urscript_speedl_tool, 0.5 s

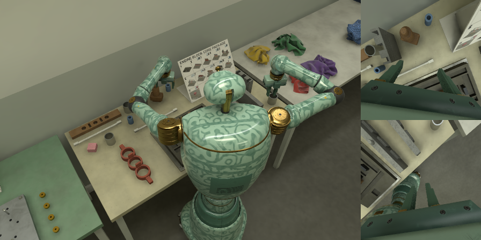R 451 1112 1132, -1 100 0, 100 1 9, 24. L -146 1198 1316, -7 98 20, 99 9 -7, 88. Base. Camera 2221, -3 76 65, 100 4 0

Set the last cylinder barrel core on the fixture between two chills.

speedl(in_tool([0.000, 0.000, 0.000, 0.00, 0.00, 0.00]), a=5) # right
rq_move(198) # right
speedl(in_tool([0.138, -0.127, 0.106, 0.06, 0.19, -0.75]), a=5) # left
rq_move(52) # left
set_base([0.000, 0.000, 0.000])
